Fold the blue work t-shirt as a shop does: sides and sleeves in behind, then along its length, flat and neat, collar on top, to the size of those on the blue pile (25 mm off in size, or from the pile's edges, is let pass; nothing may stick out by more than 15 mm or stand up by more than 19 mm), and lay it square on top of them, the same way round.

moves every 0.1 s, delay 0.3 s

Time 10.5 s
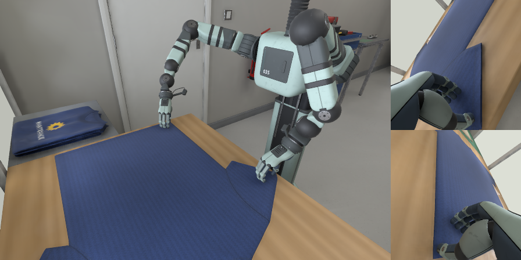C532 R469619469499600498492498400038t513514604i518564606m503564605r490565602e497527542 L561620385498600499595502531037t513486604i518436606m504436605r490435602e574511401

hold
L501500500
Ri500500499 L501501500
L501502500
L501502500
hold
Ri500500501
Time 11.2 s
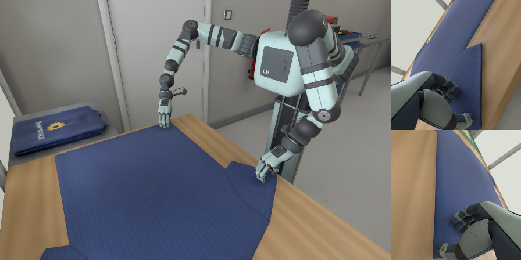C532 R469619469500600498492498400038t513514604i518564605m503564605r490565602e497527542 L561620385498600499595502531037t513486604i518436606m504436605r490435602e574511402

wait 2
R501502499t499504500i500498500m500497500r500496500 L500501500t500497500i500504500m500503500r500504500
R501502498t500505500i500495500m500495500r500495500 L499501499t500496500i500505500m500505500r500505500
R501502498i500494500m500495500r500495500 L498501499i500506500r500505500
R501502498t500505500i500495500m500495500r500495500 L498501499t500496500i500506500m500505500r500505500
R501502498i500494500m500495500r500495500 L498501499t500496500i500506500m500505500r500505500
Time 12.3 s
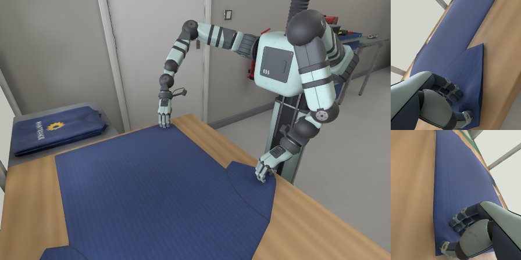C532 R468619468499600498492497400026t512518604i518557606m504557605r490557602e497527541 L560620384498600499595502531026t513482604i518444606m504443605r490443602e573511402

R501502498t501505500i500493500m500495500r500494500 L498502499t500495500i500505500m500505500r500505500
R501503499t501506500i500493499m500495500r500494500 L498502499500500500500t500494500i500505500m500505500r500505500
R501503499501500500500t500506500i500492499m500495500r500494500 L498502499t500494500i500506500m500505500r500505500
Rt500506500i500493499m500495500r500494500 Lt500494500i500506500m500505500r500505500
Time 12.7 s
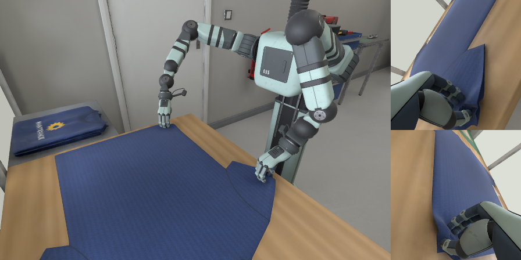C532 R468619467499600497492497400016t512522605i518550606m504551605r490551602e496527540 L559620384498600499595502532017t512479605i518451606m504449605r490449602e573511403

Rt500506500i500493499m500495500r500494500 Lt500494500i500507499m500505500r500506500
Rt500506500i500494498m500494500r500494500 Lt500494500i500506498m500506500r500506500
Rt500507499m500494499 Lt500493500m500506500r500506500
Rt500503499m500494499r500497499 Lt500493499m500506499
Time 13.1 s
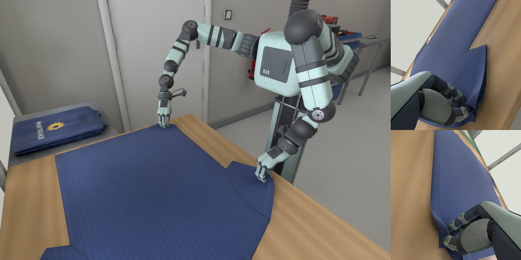C532 R468619466499600498492498400004t512528605i518543606m504546606r490544603e496527539 L558620384498600499595502532006t512474605i518457606m504454606r490455602e572511404

Rt502516494i498493497m500496497 Lt501490497i499503499m500503498
Rt503528488i498486494m501493496 Lt503478491i498511495m500506496
Rt505537481i497480490m501490494 Lt505467484i497518491m501509495
Lt505465481i497520489m501510494
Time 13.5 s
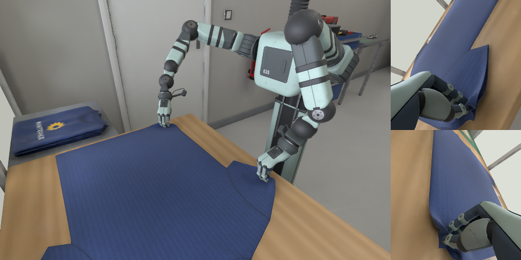C532 R468619466499600498492497400001t512528605i518542605m503542606r489539602e496527539 L558620384498600499595502532000t512471605i518459605m503459606r489461603e572511404

hold
Li496520489m502511494
Rt505536480i497480489
hold
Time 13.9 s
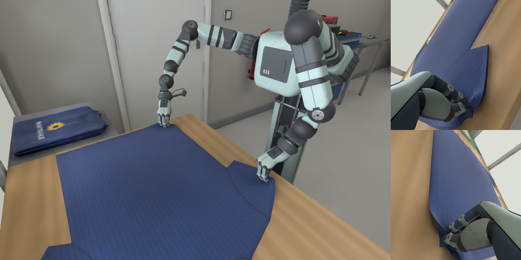C532 R468619466499600498492498400000t512530605i518541605m505542606r489538602e496527539 L558620384498600499595502532000t511467604i518460605m503460605r490462603e572511404

hold
hold
R502500501501500499500 L501499501
R503498502 L502497501
R503496502 L503495501500500499500
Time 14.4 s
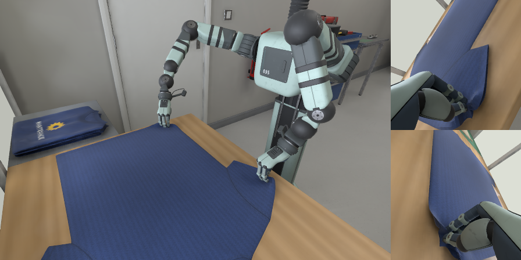C532 R468619466499600498492498400000t513530605i518542606m505542606r489538602e496527539 L558620384498600499595502531000t511467604i518460605m503460605r490462603e572511404

R503493502501500500500 L503492502
R503491502 L503491502
R503491501 L503492501501500500500
R502492501 L503494501
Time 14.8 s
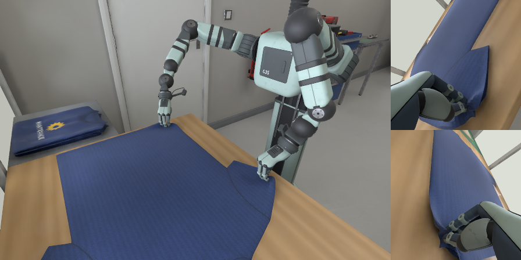C532 R469618466500600499492499400000t513530605i518542605m505543606r489538602e497527540 L558619384499600499595501531000t511467604i518460605m503460605r490462603e572510405

R502494501501500500500 L502495501500500499500
hold
L501498500500500500500
R501499500
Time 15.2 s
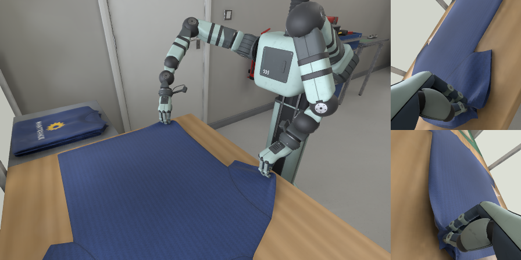C532 R469615467500600500492500400000t513530605i518542606m505543606r489538602e497524541 L559616384500600500595500532000t511467604i518460605m503460605r490462603e574507406

L502500500
hold
hold
hold
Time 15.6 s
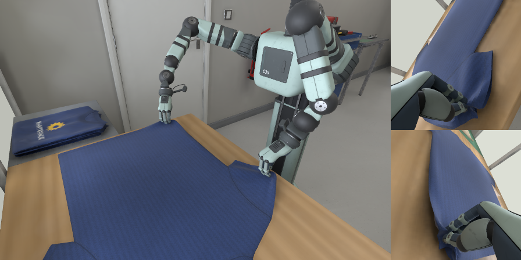C532 R469615467500600500492500400000t513530605i518542606m505543606r489538602e497523540 L559615384500600500595500531000t511467604i518460605m503460605r490462603e574506407

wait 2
B498500500
B488500500
B473500500
B458501500
B448501500
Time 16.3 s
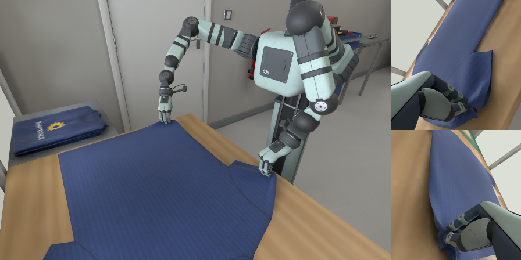C532 R470615467500600500492500400000t513530605i518542606m505543606r489538602e498523541 L559616384500600500595500531000t511467604i518460605m503460605r490462603e574506407

B443501501
B445500501
B451500500
B463500500
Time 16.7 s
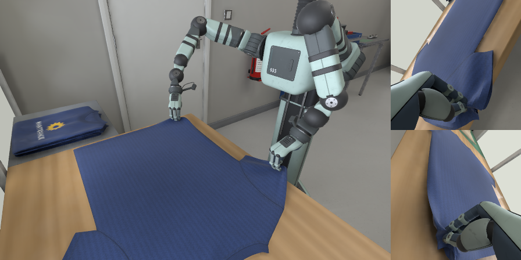C532 R483614476500600500492500400000t513530605i518542605m505543606r489538602e512523550 L573615394500600500595500531000t511467604i518460605m503460605r490462603e588505416

B477501500
hold
hold
hold
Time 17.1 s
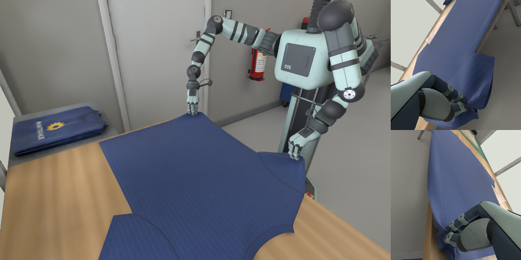C532 R502614488500600500492500400000t513530605i518542605m505543606r489538602e529524561 L592615406500600500595500532000t511467604i518460605m503460605r490462603e605506428

hold
hold
hold
hold
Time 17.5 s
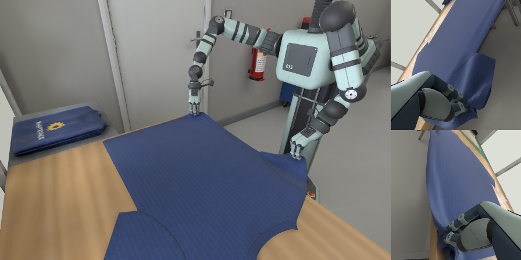C532 R502615488500600500492500400000t513530605i518542605m505543606r489538602e531524561 L592616406500600500595500532000t511467604i518460605m503460605r490462603e607506429

hold
hold
hold
hold
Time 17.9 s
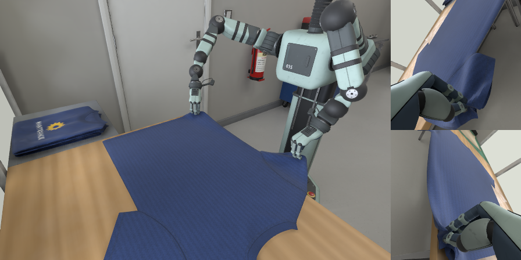C532 R503614489500600500492500400000t513530605i518542605m505543606r489538602e531523562 L593615406500600500595500532000t511467604i518460605m503460605r490462603e607506429

R501497501 L501494500
R501496500501500499500 L501488500501500499500
R501495500 L500486499
R500495500501500499500 L499485498501500499500
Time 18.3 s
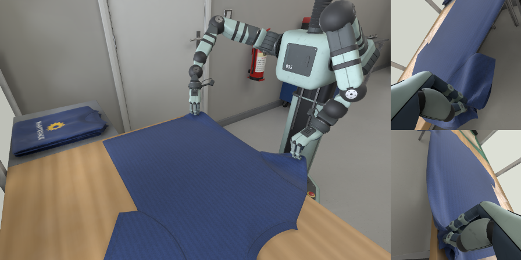C532 R503615488500600500492500400000t513530605i518542605m505543606r489538602e531523562 L593616406500600500595500532000t511467604i518460605m503460605r490462603e607506429

R500495499501500498500 L497484498501500498500
R499494499501500498500 L496483497
R499494499501500499500 L495482496501500499500
R498494498501500499500 L493481495501500498500
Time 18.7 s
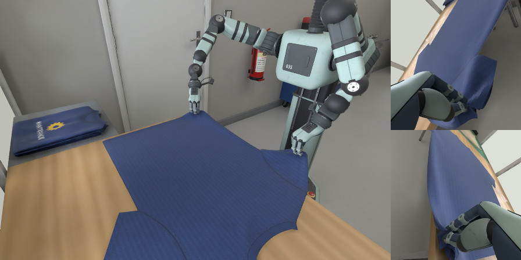C532 R503613488502600501492501400000t513530605i518542605m505543606r489538602e531522562 L592610406501600501595498531000t511467604i518460605m503460605r490462603e609501432

R497494497501500498500 L491481493501500498500e506488512
R496494497501500498500 L489481492501500498500e510487506
R496494497502500498500 L487481491502500498500
R496494496502500498500 L485480489
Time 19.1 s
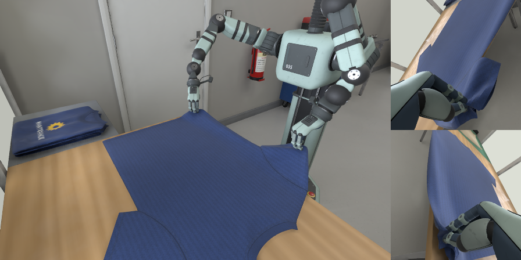C532 R502611488504600503492503400000t513530605i518542605m505543606r489538602e531521560 L590603404504600503595495531000t511467604i518460605m503460605r490462603e610496439

R494494496502500498500 L481481487501500498500
R493494495502500498500 L478482486502500498500
R492495494501500498500 L476484484502500498500
R492496493501500497500 L474485481501500498500
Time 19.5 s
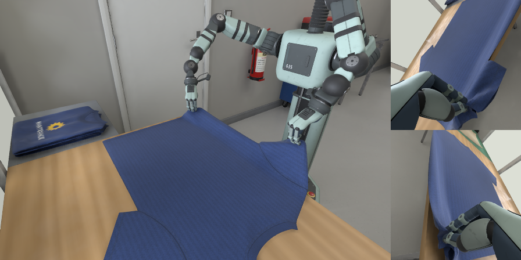C532 R500608486508600505492506400000t513530605i518542605m505543606r489538602e531521557 L584594400507600505595492531000t511467604i518460605m503460605r490462603e613491442

R490496493502500497500 L471487479501500497500
R489497493502500498500 L468489478502500497500
R489497492502500498500 L466493477502500498500
R490498492502500497500 L467496477501499498500
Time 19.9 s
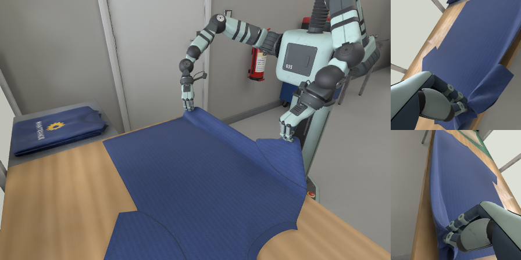C532 R496606484511599507493508401000t513530605i518542605m505543606r489538602e531521552 L573587393511599507594487531000t511467604i518460605m503460605r490462603e613492441

R494499495 L479497485t506467482
L493498496500500500500
hold
hold
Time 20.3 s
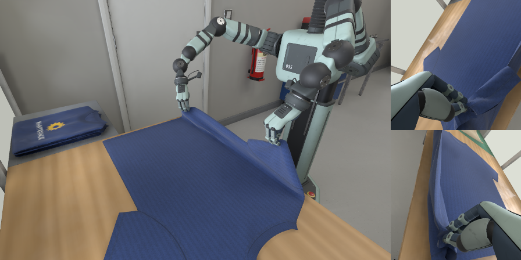C532 R491606480516598510493511401000t513530605i518542605m505543606r489538602e530524545 L558584383516598510593482531000t511467604i518460605m503460605r490462603e611499432

hold
hold
R500500499
L500500500
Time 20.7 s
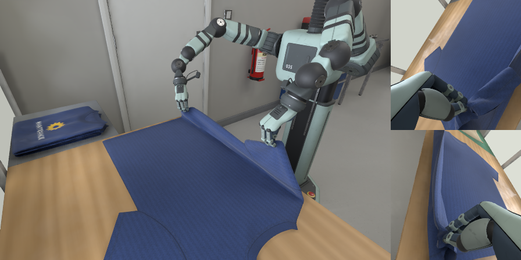C532 R490605480516598510493512401000t513530605i518542605m505543606r489538602e530525544 L556584382516598510593482531000t511467604i518460605m503459606r490462603e610500431

hold
hold
R501500501
hold
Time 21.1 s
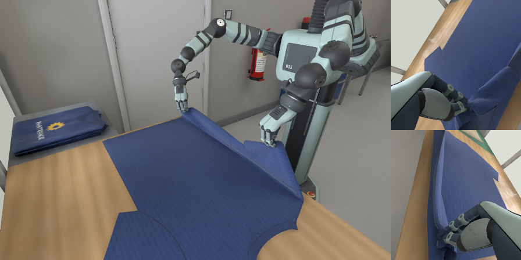C532 R490606480516598511493512401000t513530605i518542605m505543606r489538602e530525544 L556584382516598510593482531000t511467604i518460605m503459606r490462603e610500431

hold
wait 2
R502499501 L502499501
R503499502 L503499502 B502500500
R504499502 L504499502 B503500500
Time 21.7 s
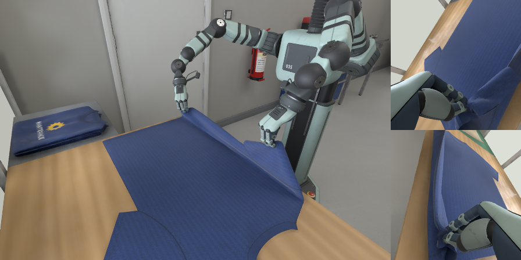C532 R490606480516598510493512401000t513530605i518542605m505543606r489538602e530525544 L556584382516598510593482531000t511467604i518460605m503459606r490462603e610500431

R505499502 L505500503 B505500500
R506499503 L506500504 B506500500
R507499505 L507499504 B508500500
R508499506 L509499505 B509500500
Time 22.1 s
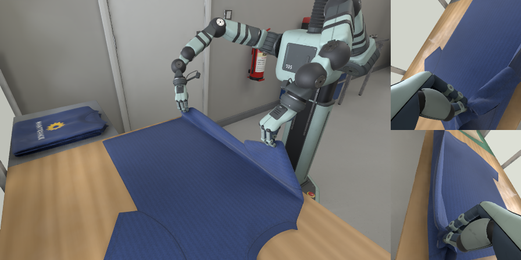C532 R490606480516598510493512401000t513530605i518542605m505543606r489538602e529525544 L556584382516598510593482531000t511467604i518459605m503459606r490462603e610500431

R509499506 L510499506 B510500500
R511499506 L510500507 B511500500
R512499507 L511500507 B512500500
R512499508 L512499507 B513500500
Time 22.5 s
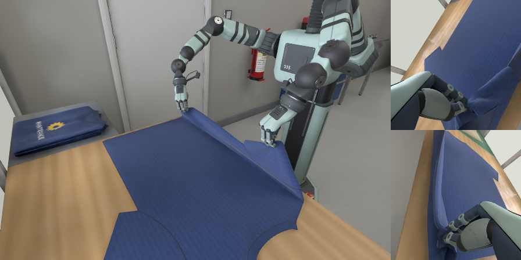C532 R490606480516598510493512401000t513530605i518542605m505543606r489538602e527523545 L556584382516598510593482531000t511467604i518459605m503459606r490462603e608498431

R512499508 L513499508 B514500499
R513499508 L514499509 B515500499
R514499509 L514500509 B516501500
R514499509 L514500509 B516501500
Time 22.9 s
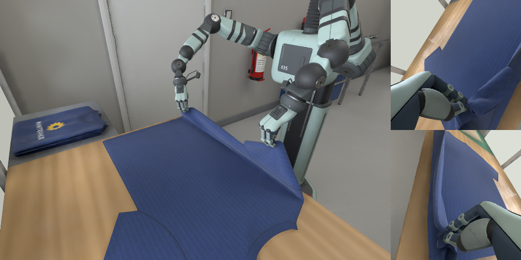C532 R490606480516598510493512401000t513530605i518542605m505543606r489538602e523520546 L556584382516598510593482531000t511467604i518459605m503459606r490462603e604495431

R514499508 L515500508501500500500 B516500500
R515499509e502499513 L515499509 B516500500
R515499510 L515499510 B517500500
R515499510 L514499510 B517500500
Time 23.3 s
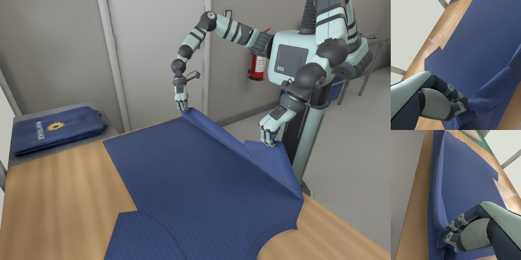C532 R490606480516598510493512401000t513530605i518542605m505543606r489538602e519518547 L556584382516598510593482531000t511467604i518459605m503459606r490462603e600492431

R514499509 L514499509e499497508 B516500500
R514499509 L515500509e499498508 B516500500
R514499508 L515500509 B516500500
R514499508 L514499508 B515500500
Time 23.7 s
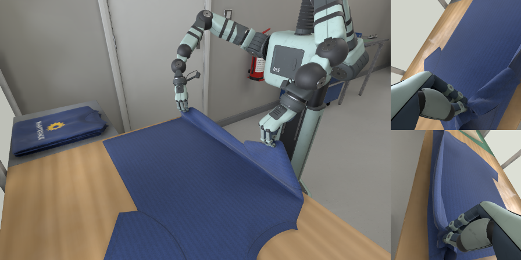C532 R490606480516598510493512401000t513530605i518542605m505543606r489538602e514517549 L556584382516598511593482531000t511467604i518459605m503459606r490462603e596490430

R513499508 L513499508 B514500499
R512499508 L512499508 B514500499
R511499507 L511500507 B513500500
R510499506 L510500506 B512500500
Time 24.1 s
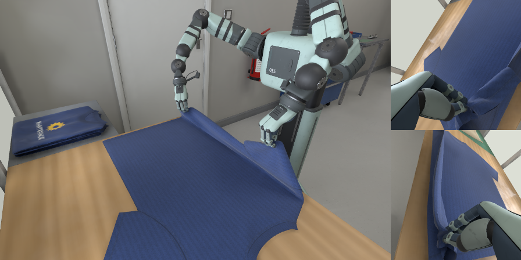C532 R490606480516598510493512401000t513530605i518542605m505543606r489538602e510516550 L556584382516598511593482531000t511467604i518459605m503459606r490462603e591488429

R510499505 L510500505 B510500500
R509499505 L510499505 B509501500
R508499505500499500500 L509499505 B508501500
R508499504 L507499504 B507500500
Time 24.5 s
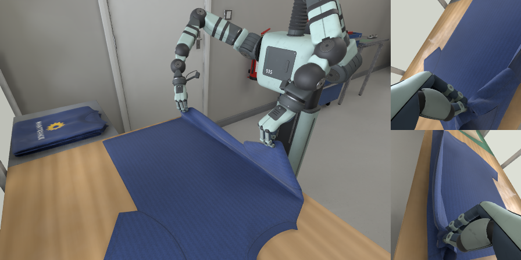C532 R490606480516598510493512401000t513530605i518542605m505543606r489538602e507515551 L555584382516598510593482531000t511467604i518459605m503459606r490462603e587486428

R506499503 L505500503 B505500500
L503500502 B504500500
R503499501 L503499501
hold
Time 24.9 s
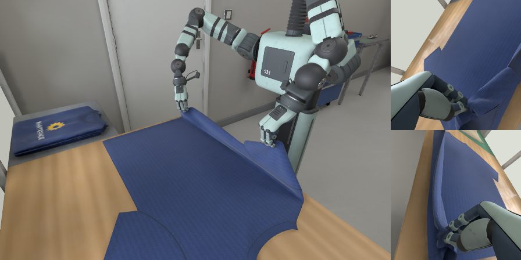C532 R490606479516598511494512401000t513530605i518542605m505543606r489538602e505515551 L556584382516598511593482531000t511467604i518459605m503459606r490462603e585485427

hold
hold
hold
L501500500
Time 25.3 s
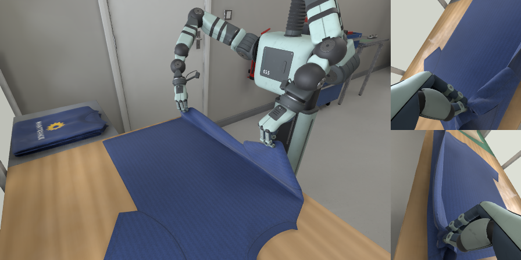C532 R490606479516598511494512401000t513530605i518542605m505543606r489538602e504515552 L556584381516598510593482531000t511467604i518459605m503459606r490462603e585485427

hold
hold
hold
hold
hold
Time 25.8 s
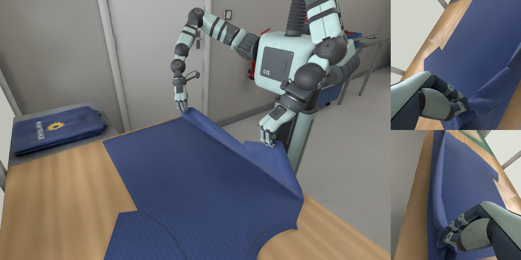C532 R490606479516598511494512401000t513530605i518542605m505543606r489538602e504515552 L556584382516598511593481531000t511467604i518459605m503459606r490462603e585485427

hold
R496500500501501499500 L485501493501500499500e500503489
R491501499502501498500 L469503485502500498500e496508481
R489502496502501498500 L465506480502500497500
R489503493502500498500 L468508479501500497500
R490503493502500497500 L471510480501500498500
R492503494 L474511483501500499500
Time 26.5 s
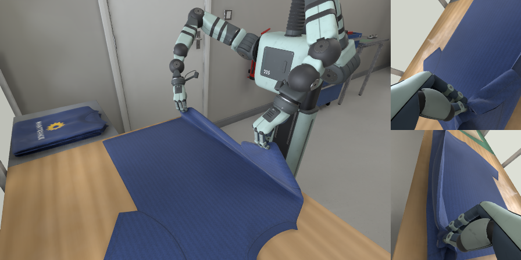C532 R488606479518598512493513401000t513530605i518542605m505543606r489538602e504515550 L549584379517598512593480530000t511467604i518459605m503459606r490462603e584486423

R494503495501500498500 L477513484501500498500
R494503495501500498500 L479514485501500498500
R494505495502500498500 L481516486501500498500
R495505496502500498500 L483517488501500498500
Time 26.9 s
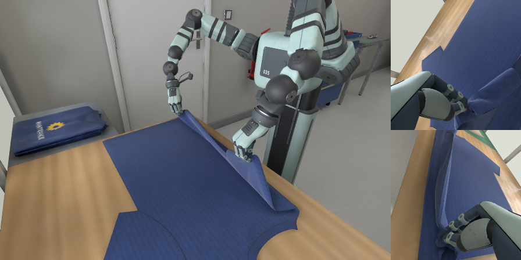C532 R483608476521597514493516401000t513530605i518542605m505543606r489538602e501516544 L536589370521597514592475530000t511467604i518459605m503459606r490462603e579494414

R496504497501500498500 L485517490501500499500
R496504497501500498500 L487516491501500499500
R496504498501500499500 L490516493501500498500
R498505498501500499500 L491517494
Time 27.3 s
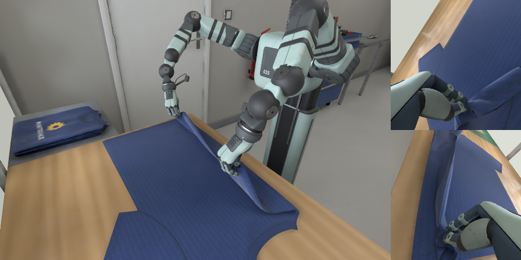C532 R480610474525596517494518402000t513530605i518542605m505543606r489538602e500518539 L527596364525595516591471529000t511467604i518459605m503459606r490462603e575504406

R498505498501500498500 L493516495501500499500
R499504499501500498500 L494515496501500499500
R499503499501500499500 L496515497501500499500
R499503499501500499500 L497515498501500499500
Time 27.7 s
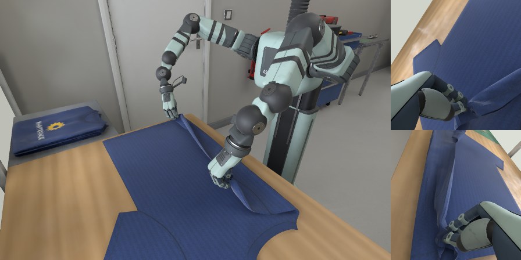C532 R478612473527595518495520402000t512530605i518542605m505543606r489538602e499520536 L521604361527595518590468529000t511467604i518459605m503459606r490462603e572513401

R500504500501500499500 L498514498501500499500
R501504500501500499500 L499512499
R501503500501500499500 L500511499500500499500
R501502500 L501510500
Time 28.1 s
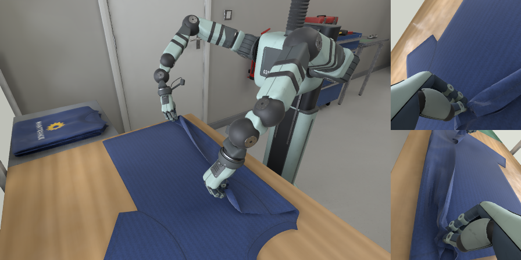C532 R477614473529594519495522403000t512530605i518542605m505543606r489538602e498521533 L519611359529594520590466528000t511467604i518459605m503459606r490462603e571521397

L501506500
hold
hold
hold
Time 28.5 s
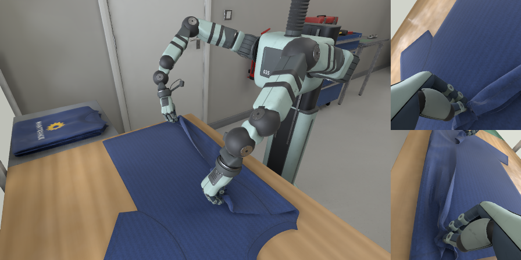C532 R477616472531593521495523403000t512530605i518542605m505543606r489538602e497523532 L518616359531593520589464528000t511467604i518460605m503459606r490462603e571526395

hold
hold
R501499501 L502498502
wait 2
L502499501501500499500
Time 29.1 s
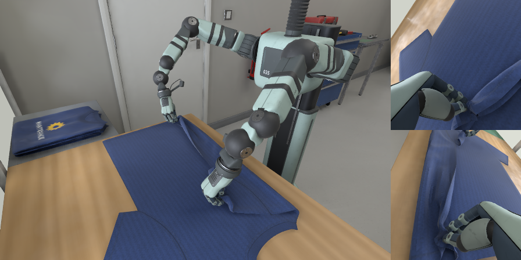C532 R477616472531593521495523403000t512530605i518542605m505543606r489538602e497523532 L518616359531593520589465528000t511466604i518460605m503459606r490462603e571527395

hold
L501500500500500500500
hold
hold
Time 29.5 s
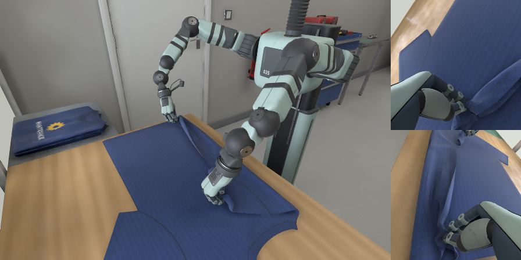C532 R477616473531593521495523403000t512530605i518542605m505543606r489538602e497523532 L518616359531593521589464528000t511466604i518460605m503459606r490462603e571526395

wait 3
R499499499
R497499498
R495499497
R493499496
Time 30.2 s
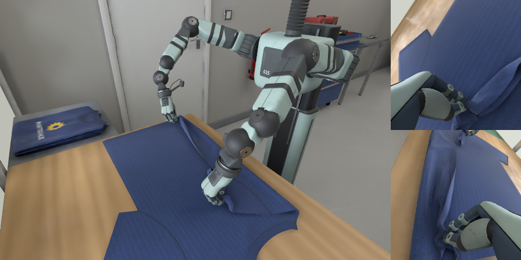C532 R477616473531593521495523403000t512530605i518542605m505543606r489538602e497523532 L518616359531593521589464528000t511466604i518460605m503459606r490462603e571526395

R494499497
R495499498
hold
R500499500
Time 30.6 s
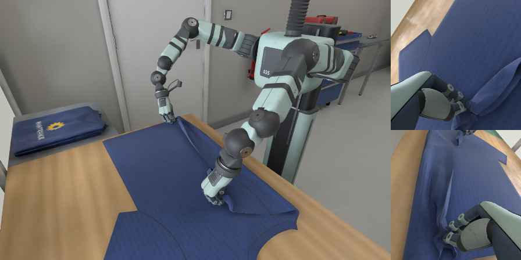C532 R474616471531593521495523403000t512530605i518542605m505543606r489538602e497524530 L518616359531593521589464528000t511466604i518460605m503459606r490462603e571526395

R501499500500500500500
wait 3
Rt505535482i497480490 Lt506468482
Rt503524489i498489495m499497497r499506501 Lt504479490i498510495m501503497r499493501
Rt501501498i500509501m499510499r499514501 Lt502501498i500490501m500488499r499484502
Rt500485500i500519501m499520500r499524501 Lt502518500i500481501m500476501r499474501
